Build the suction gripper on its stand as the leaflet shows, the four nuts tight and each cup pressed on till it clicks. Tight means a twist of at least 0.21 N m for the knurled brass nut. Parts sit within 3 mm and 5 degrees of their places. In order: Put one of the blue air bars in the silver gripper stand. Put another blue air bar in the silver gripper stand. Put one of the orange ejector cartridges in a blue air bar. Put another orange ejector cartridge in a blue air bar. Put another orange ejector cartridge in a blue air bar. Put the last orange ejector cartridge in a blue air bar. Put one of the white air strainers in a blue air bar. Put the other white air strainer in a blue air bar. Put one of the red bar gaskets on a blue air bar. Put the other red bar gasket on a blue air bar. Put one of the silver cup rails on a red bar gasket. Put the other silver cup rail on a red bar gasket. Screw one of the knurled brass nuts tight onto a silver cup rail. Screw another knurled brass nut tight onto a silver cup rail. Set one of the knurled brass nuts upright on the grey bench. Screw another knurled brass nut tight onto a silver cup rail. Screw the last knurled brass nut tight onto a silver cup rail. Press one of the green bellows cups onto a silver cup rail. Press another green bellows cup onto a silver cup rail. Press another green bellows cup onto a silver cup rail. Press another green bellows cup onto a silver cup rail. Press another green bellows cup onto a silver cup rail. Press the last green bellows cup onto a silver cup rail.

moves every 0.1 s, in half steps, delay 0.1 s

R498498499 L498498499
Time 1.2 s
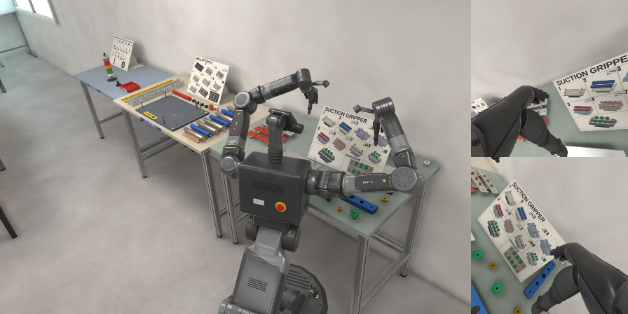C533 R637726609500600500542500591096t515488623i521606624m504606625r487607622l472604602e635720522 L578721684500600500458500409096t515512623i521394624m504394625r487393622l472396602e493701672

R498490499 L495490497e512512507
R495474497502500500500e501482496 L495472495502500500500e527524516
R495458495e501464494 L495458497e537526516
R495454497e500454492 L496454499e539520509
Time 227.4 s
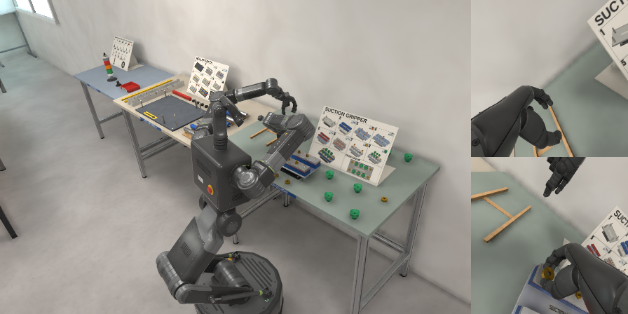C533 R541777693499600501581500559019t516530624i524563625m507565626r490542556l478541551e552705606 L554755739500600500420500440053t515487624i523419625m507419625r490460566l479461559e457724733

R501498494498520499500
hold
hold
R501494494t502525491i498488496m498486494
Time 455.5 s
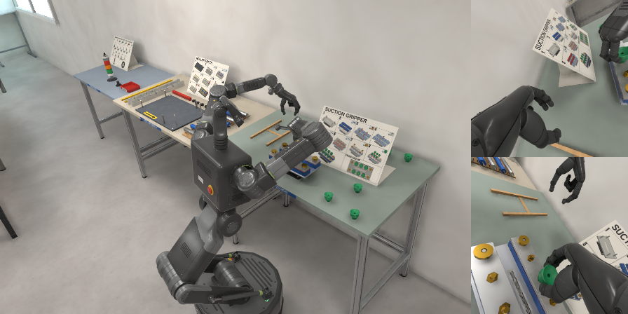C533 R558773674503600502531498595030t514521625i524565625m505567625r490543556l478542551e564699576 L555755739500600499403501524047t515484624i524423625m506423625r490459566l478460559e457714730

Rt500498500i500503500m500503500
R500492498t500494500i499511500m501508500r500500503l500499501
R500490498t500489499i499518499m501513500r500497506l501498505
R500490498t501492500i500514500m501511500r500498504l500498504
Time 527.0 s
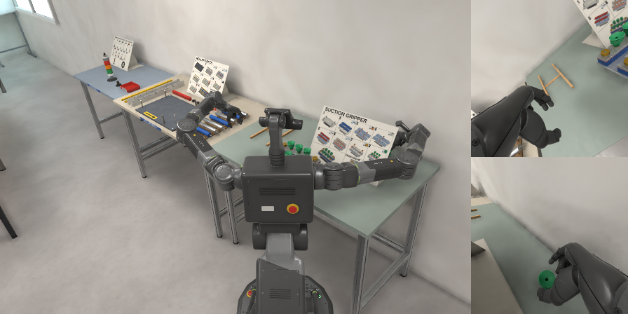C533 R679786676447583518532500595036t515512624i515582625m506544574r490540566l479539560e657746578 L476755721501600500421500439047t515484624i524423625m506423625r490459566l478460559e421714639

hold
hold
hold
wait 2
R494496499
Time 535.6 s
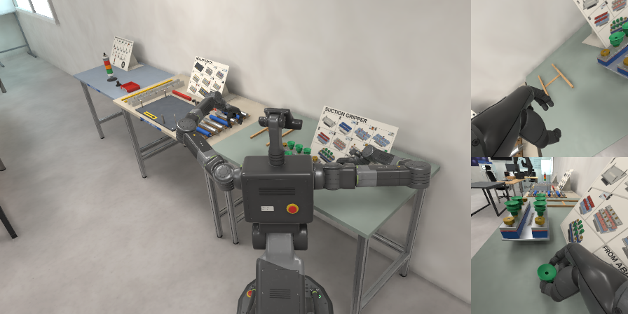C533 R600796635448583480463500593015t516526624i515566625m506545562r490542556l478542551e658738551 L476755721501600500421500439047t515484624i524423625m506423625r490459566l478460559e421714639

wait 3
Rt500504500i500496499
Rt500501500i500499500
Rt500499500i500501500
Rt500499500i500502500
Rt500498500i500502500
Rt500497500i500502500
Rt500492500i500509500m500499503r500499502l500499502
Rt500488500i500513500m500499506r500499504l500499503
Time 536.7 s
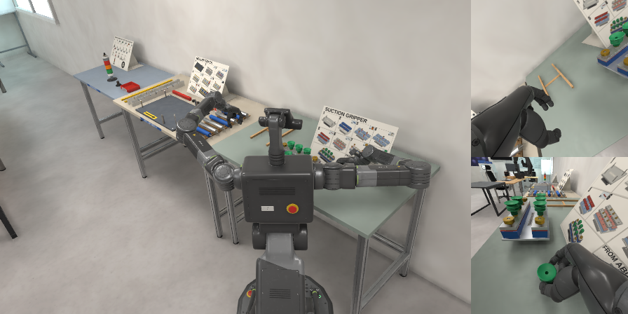C533 R600796635448583480463500593019t516523624i515569626m506545562r490542556l478542551e658738551 L476755721501600500421500439047t515484624i524423625m506423625r490459566l478460559e421714639

Rt500491500i500511500m500500507r500497505l501498506
Rm500500506r500499506l501499503
Rm500500506
Rr500501503l500500502
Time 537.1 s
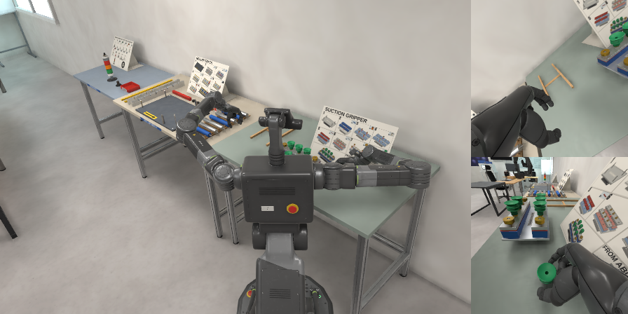C533 R600796635448583480463500593035t515513624i515582626m506544569r490540561l479540556e658738551 L476755721501600500421500439047t515484624i524423625m506423625r490459566l478460559e421714639

Rr500500502
Rm500500501r500500502
Rr500500502l500500502
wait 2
R498496499
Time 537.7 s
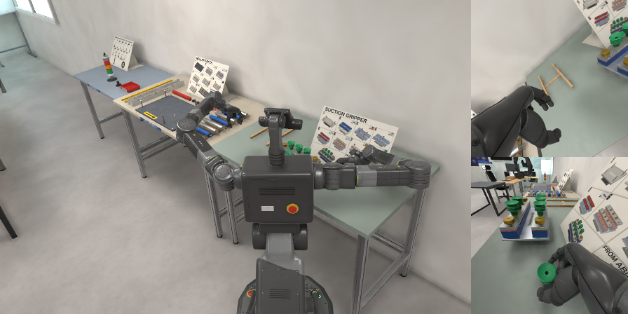C533 R600796635448583480463500593036t515512624i515582626m506544574r490540566l478540559e658738551 L476755721501600500421500439047t515484624i524423625m506423625r490459566l478460559e421714639

R498494499l501499501
R500490498
R500484498
R500474498
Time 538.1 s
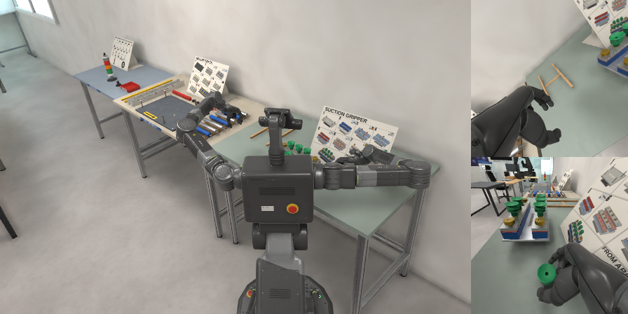C533 R600795635448583480463500593036t515512624i515582626m506544574r490540566l479539560e658738551 L476755721501600500421500439047t515484624i524423625m506423625r490459566l478460559e421714639

R500468498
R500468498
R498466499
R498448499
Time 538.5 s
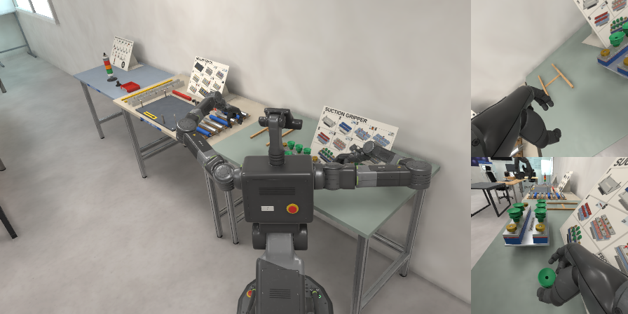C533 R600789635448583480463500593036t515512624i515582626m506544574r490540566l479539560e658738550 L476755721501600500421500439047t515484624i524423625m506423625r490459566l478460559e421714639

R500444498
R500464498
hold
hold
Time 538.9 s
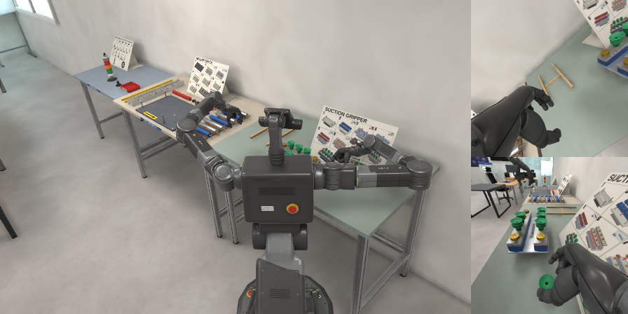C533 R600781635448583480464500593036t515512624i515582626m506544574r490540566l479539560e658737548 L476755721501600500421500439047t515484624i524423625m506423625r490459566l478460559e421714639

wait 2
R498498499
Rt500498501i500503501m500500503
Rt499492501i502510501m499503518
Rt500483500i505516500m498519539
Rt500480498i507516499m499551546
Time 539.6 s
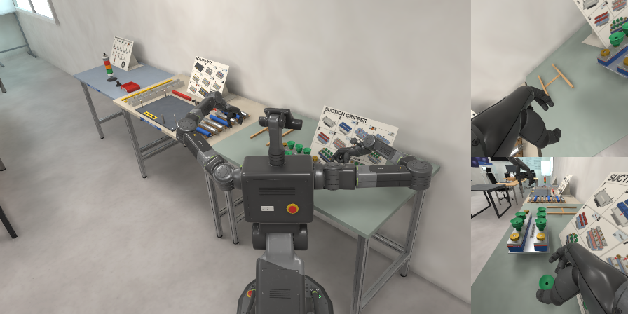C533 R600781635448583480463500593044t515507625i516588627m506544585r490540566l479539560e658737549 L476755721501600500421500439047t515484624i524423625m506423625r490459566l478460559e421714639

Rt500483498i507514498m501554534
Rm502544512
Ri502504499m502521501
hold
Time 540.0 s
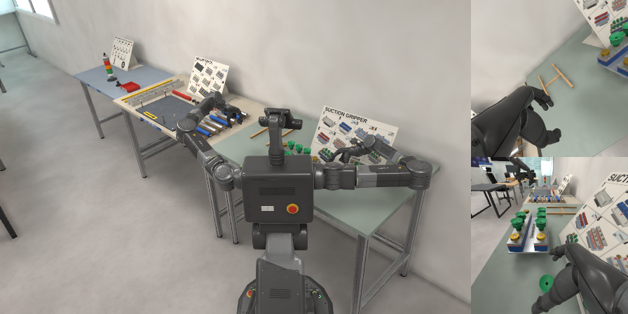C533 R600781635448583480463500593096t515488623i524605625m506601626r490540566l479539560e658737549 L476755721501600500421500439047t515484624i524423625m506423625r490459566l478460559e421714639

hold
R496490499506488490500t500506502i500498501m500499500
R494484499511472479500t500512502i500493501m500493500
R489490498521454466500t500516501i500489501m500489500
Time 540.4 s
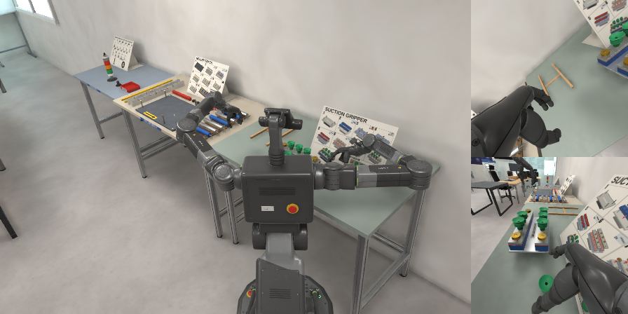C533 R599780635453586479458499591096t515490624i524604625m507605626r490540566l479539560e658737549 L476755721501600500421500439047t515484624i524423625m506423625r490459566l478460559e421714639

R489504498529442458500i500488500m500489500
R488512495537436456500t500508500i500489500m500489500
R490514494538436460500t500504500i500489500m500488500
R492520494534448471500t500507500i500495500m500489500
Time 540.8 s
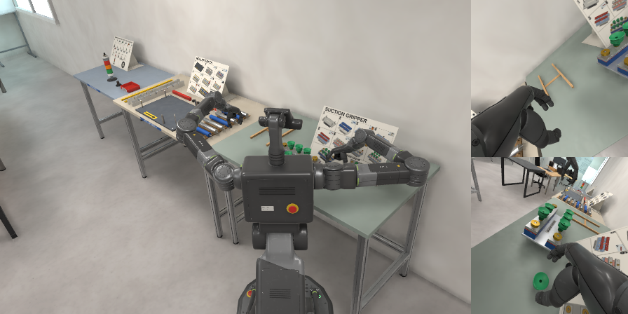C533 R599782635487598487425499566070t515505625i524589626m507591626r490540566l479539560e659739557 L476755721501600500421500439047t515484624i524423625m506423625r490459566l478460559e421714639

R495524495524466482500t500504500i500496500m500495500
R497520495515482492500t500503500i500496500m500496500
Rt500499500i500500499m500499500
Rt500504500i500499500m500497500r500500499l500500499
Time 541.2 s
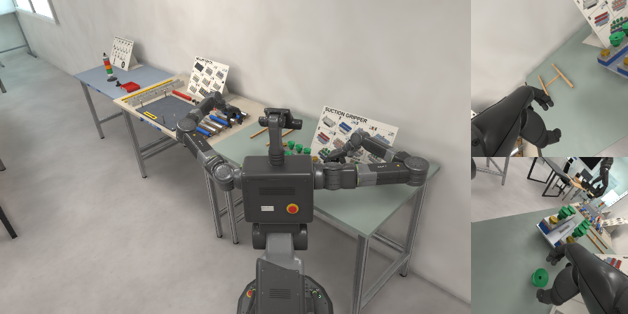C533 R599786635500600501412500548058t515510625i524583626m507583626r490540566l479539560e659740558 L476755721501600500421500439047t515484624i524423625m506423625r490459566l478460559e421714639

R500498498t500501500i500499500m500499500r500499500l500501500
Rm500498499l500501500
Rt500505499i500495500m500497499r500500498l500500499
R500500498t500502500i500498500m500497500r500501500l500499500
R501514496t500504500i500495500m500495500
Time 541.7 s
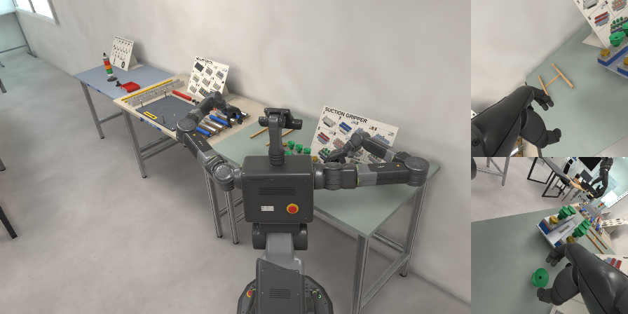C533 R599786635500600501412499548051t515513624i524580625m506579625r490540565l479539559e659739558 L476755721501600500421500439047t515484624i524423625m506423625r490459566l478460559e421714639

R503530495500500498500t500504500i500495500r500500501l500500501
R501536498i500495500m500495500
R500532498t500504500i500495500m500495500
R500524498t500504500i500495500
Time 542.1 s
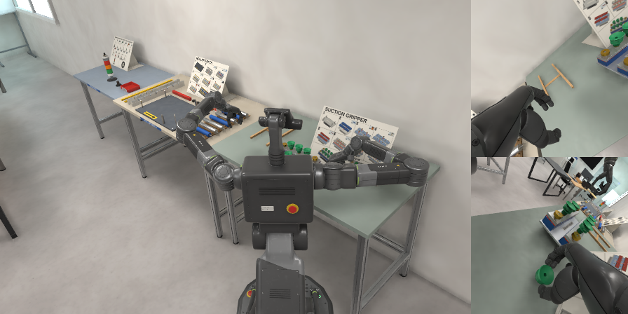C533 R599793634500600500412500548042t515517624i524575625m506574625r490540566l478539560e659740558 L476755721501600500421500439047t515484624i524423625m506423625r490459566l478460559e421714639

R500510498500500500500t500504500i500495500m500495500
R500502498t500504500i500495500m500495500
Rt500504500i500495500
Rt500504500i500495500m500495500
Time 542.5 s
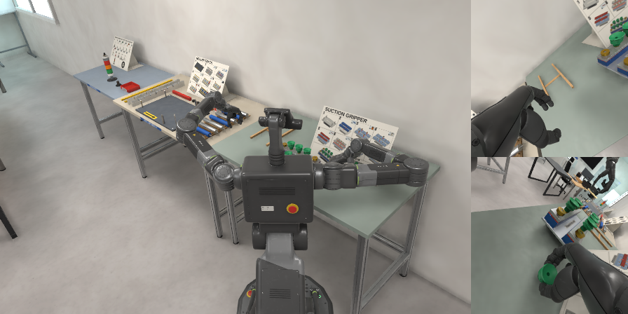C533 R599795634500600500412500548032t515522624i524569626m506568625r490540566l478539560e659740558 L476755721501600500421500439047t515484624i524423625m506423625r490459566l478460559e421714639

Rt500501500i500499500m500499500
Rt500505499i500498499m500498499r500500499l500500499
Rt501509498i499496499m500497499r500500497l501500497
hold
Rt500509499i499495499m500495499r500500497
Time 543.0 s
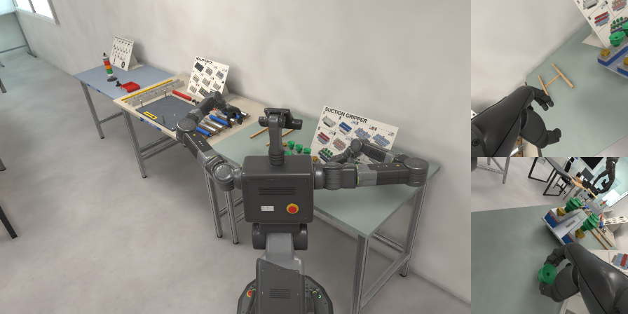C533 R599795634500600500412500548029t515523624i524568625m506567625r490540565l478539559e659740558 L476755721501600500421500439047t515484624i524423625m506423625r490459566l478460559e421714639

Rt500508499i499494499r500500497l501501497
hold
Rr500500497
Rr500500497l500500498
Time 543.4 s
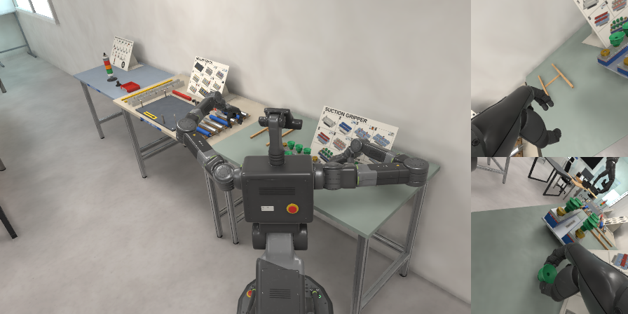C533 R599795634500600500412500548027t515524624i523566626m507566625r491540561l479540555e659740558 L476755721501600500421500439047t515484624i524423625m506423625r490459566l478460559e421714639

R498494499
R498472499i500496499r500501497l500500498
R500442498
R500416498500496500500
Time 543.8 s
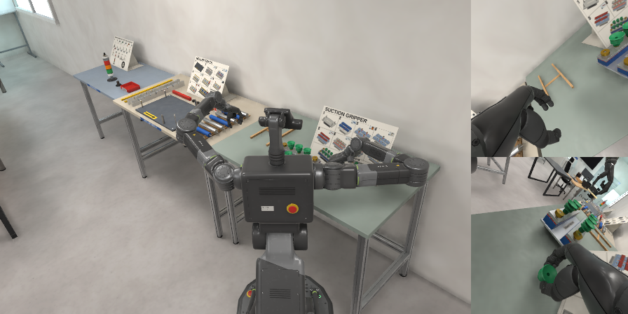C533 R599792634500600500412500548026t515525624i524566626m507566625r491541558l479540553e659740558 L476755721501600500421500439047t515484624i524423625m506423625r490459566l478460559e421714639

R496402499500490500500r499501499l500501499
R485396506500488500500
R471400515500486500500t501509498i499495499m499495498r499501499
R449418527498484500500e495496592
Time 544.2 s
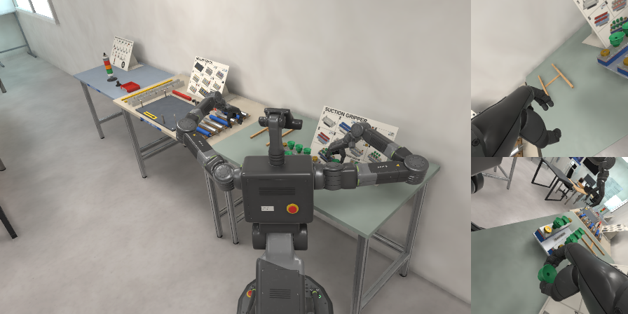C533 R597772635500600501409500542026t515525624i524566625m507566625r490542556l479541552e659739561 L476755721501600500421500439047t515484624i524423625m506423625r490459566l478460559e421714639

R429436538498482500500
R416458545500482500500
R408474547500482500500
R404482548500482500500
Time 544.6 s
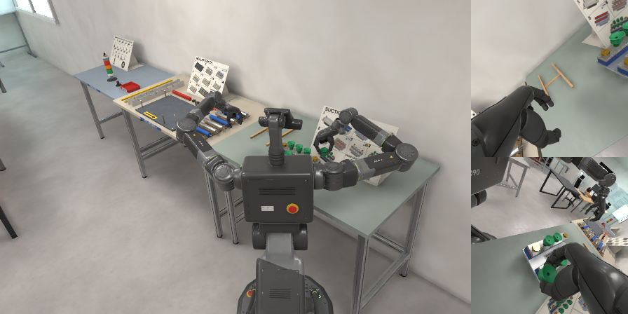C533 R583760643500600500405500530024t515526624i523565626m506565625r490542556l478541551e656739582 L476755721501600500421500439047t515484624i524423625m506423625r490459566l478460559e421714639

R404484548500482500500
R409486549502482501500e444488600
R407484549502480501500
R406484547502482500500
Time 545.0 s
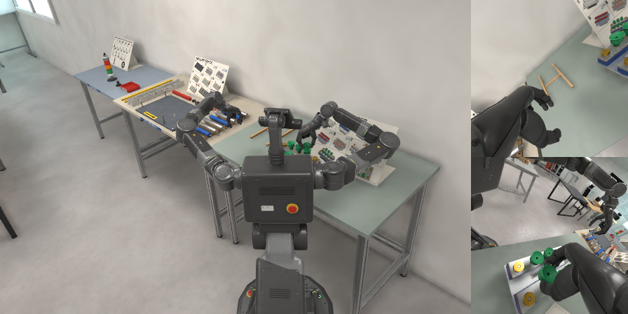C533 R563757654500600500402500517024t515526624i523565626m506565625r490542556l478541551e646737606 L476755721501600500421500439047t515484624i524423625m506423625r490459566l478460559e421714639

R406486547502482500500
R407490549502484501500
R410500546500484502500e419492567
R427522538500488500500
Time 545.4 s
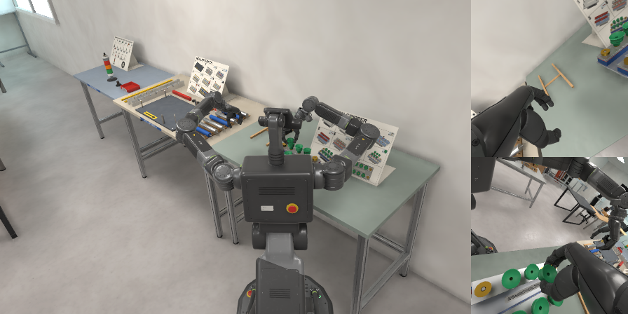C533 R544755664500600500400500505024t515526624i523565626m506565625r490542556l478541551e630735624 L475755721501600500421500439047t515484624i524423625m506423625r490459566l478460559e421713639

R447542527502490500500t499508499r500501500l500501499
R472552513502494501500
R493546504502496501500
R503532497
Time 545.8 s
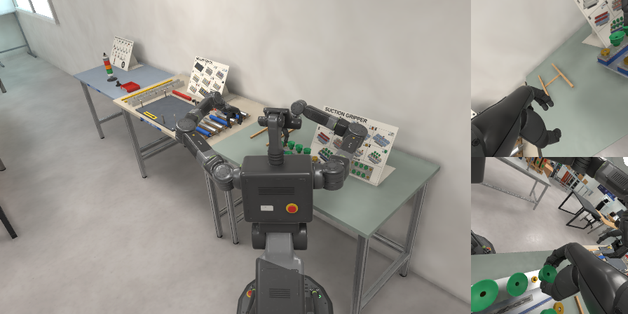C533 R534764670500600500400500498024t514526624i523565626m506565625r490543556l478542551e619737632 L475755721501600500421501439047t515484624i524423625m506423625r490459566l478460559e421713639

R503518497
R501508498
R501506498
hold
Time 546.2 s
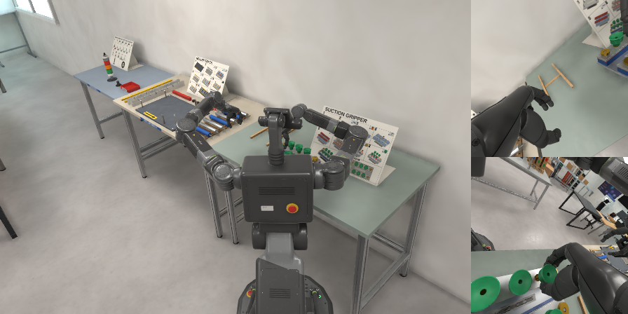C533 R534768670500600500400500498026t514524625i524566626m506566625r490543556l478542551e620740632 L475755721501600500421501439047t515484624i524423625m506423625r490459566l478460559e421713639

R501500498t502510498
hold
R501498498
hold
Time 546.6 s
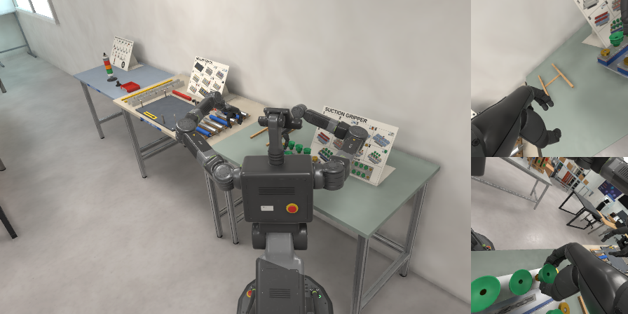C533 R534768670500600500400500498027t515524625i524566626m506566625r490543556l478542551e620741632 L475755721501600500421501439047t515484624i524423625m506423625r490459566l478460559e421713639

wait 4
R503498497
hold
hold
hold
R501498498499500502500
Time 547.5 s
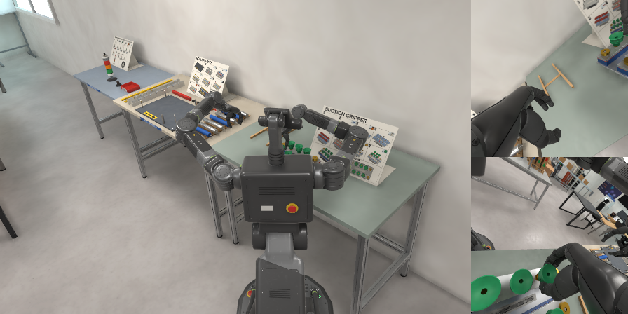C533 R534768670500600500400500498028t515524625i524566626m506566625r490543556l478542551e620741632 L475755721501600500421501439047t515484624i524423625m506423625r490459566l478460559e421713639

R499500496
R500502498499500502500
R500504498
R501504498
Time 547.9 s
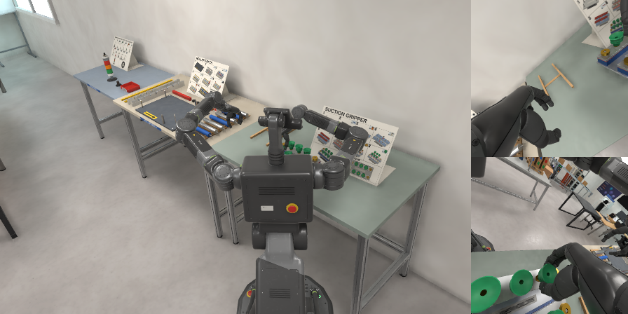C533 R534769670499600499400499498028t515524625i524566626m506566625r490543556l478542551e620742632 L475755721501600500421501439047t515484624i524423625m506423625r490459566l478460559e421713639

R501506498
R501508498t500511498m501495499
R501508498
hold
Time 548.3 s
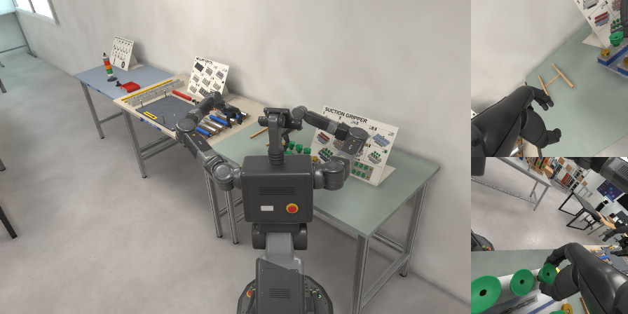C533 R534771669499600499400499497028t515524625i524566626m506566626r490543556l478542551e620743631 L475755721501600500421501439047t515484624i524423625m506423625r490459566l478460559e421713639

hold
hold
Rt501519495i498490497m500490496r500500501l501499501
R501500498t503530490i498484495m499485494
R501504498t504535486i497481493m499482492
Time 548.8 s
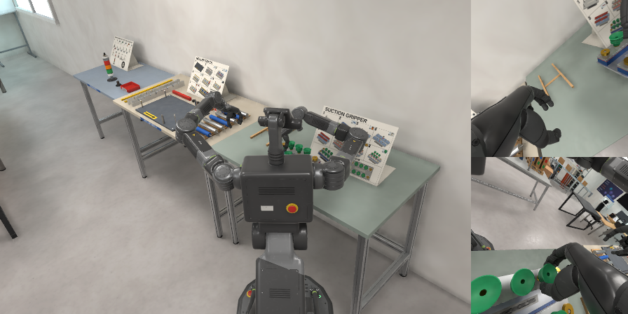C533 R534771669499600499400499497027t514524625i524566626m507566626r490543557l478541551e620743631 L475755721501600500421501439047t515484624i524423625m506423625r490459566l478460559e421713639

R501508498r500500499
R501510498l500501500
R501510498t504533487r500501499
R503514497
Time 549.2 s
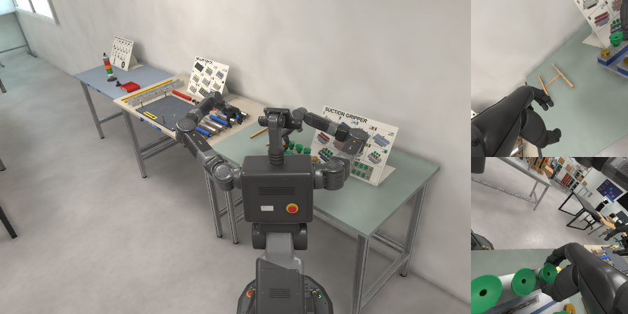C533 R534773669498600500400498498026t515525624i524566625m506566625r490542556l478542551e620744631 L475755721501600500421501439047t515484624i524423625m506423625r490459566l478460559e421713639

R503518497
R501522498e502504500
R501526498
R503530497
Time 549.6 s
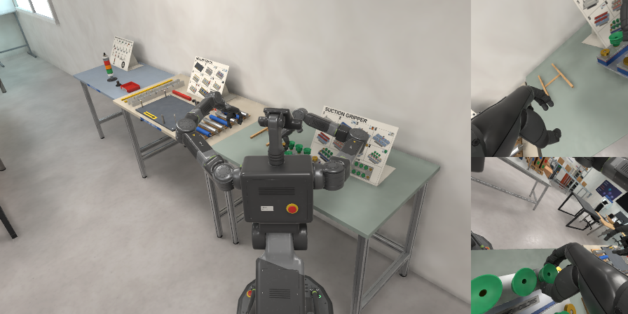C533 R533773669498600500400498498026t514524624i524565625m506565625r490543556l478542551e621744631 L475755721501600500421501439047t515484624i524423625m506423625r490459566l478460559e421714639

R502498500 L502498500
hold
R501500498500500500500
hold
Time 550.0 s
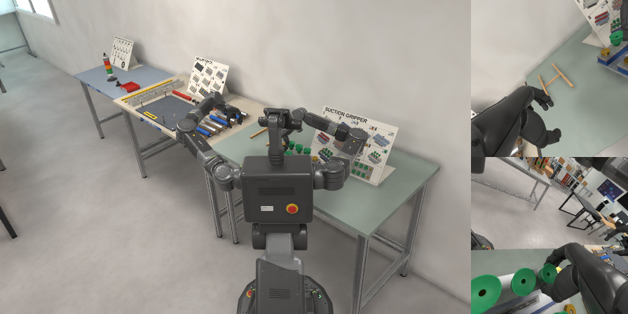C533 R533773670498600499400498497026t515524624i524565625m506565625r490543556l478542551e620743631 L475756721501600500421500439047t515484624i524423625m506423625r490459566l478460559e421714639

hold
hold
R503498497t502518495i499491497m500491497
R503494497t500501500i500500501m500499500
R503492497t500499500i500501500m500501500
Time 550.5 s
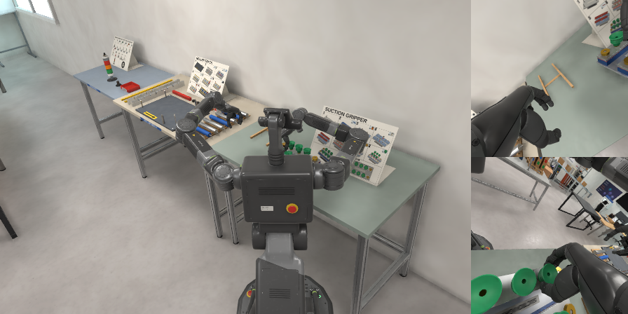C533 R534773669498600500400498498026t515524624i524566625m506566625r490543556l478542551e621744631 L475755721501600500421501439047t515484624i524423625m506423625r490459566l478460559e421714639

R501490498t500498500i499501500m500501500
R501490498t500498499i499501499m500501499
R501490498t500498499i500502499m500502499
R501490498t500493500i500508500m500509500r500498503l500498502
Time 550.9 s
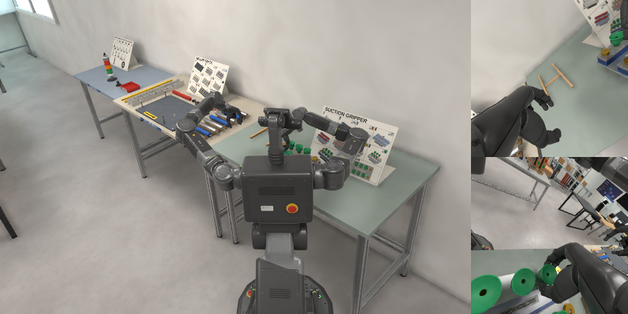C533 R534772669498600500400498498033t514521624i524569625m506569625r490543556l478542551e621743631 L475755721501600500421501439047t515484624i524423625m506423625r490459566l478460559e421714639

R501488498t501488500i500515499m500515499r500499503l500499502
R501488498t501491501i499514500m500514500r500498506l501498505
R501488498t500496501i500507500m500506500
R501482498i500500501l500499502
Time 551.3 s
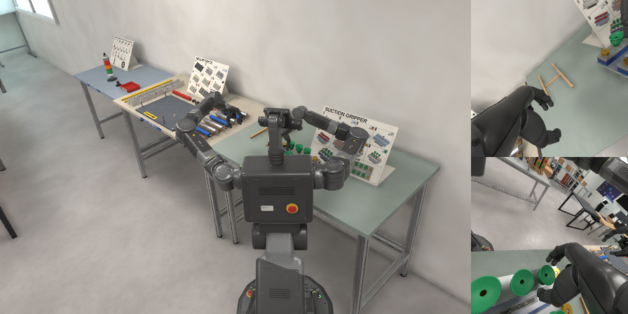C533 R534770669498600500400498498058t515511624i523583625m506583625r490541561l479540555e620742631 L475755721501600500421501439047t515484624i524423625m506423625r490459566l478460559e421714639

R505476497t500502500i500497500m500498500r500500502l500500502
R521464493500502500500i500498500r500500502
R542458486500504500500
R575460472500510500500r500500502l500500502
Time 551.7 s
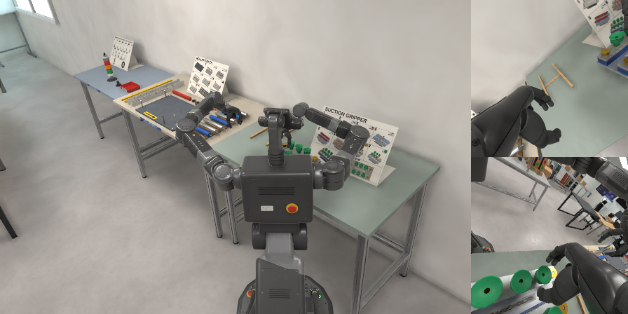C533 R536764669498600500400498499054t515512624i523581625m506582625r490541564l478540557e621740631 L475755721501600500421501439047t515484624i524423625m506423625r490459566l478460559e421714639

R606468462500516498500e581488435
R627472455500522498500e591490417
R629476455498524500500r500499501e590494402
R631480452498526500500
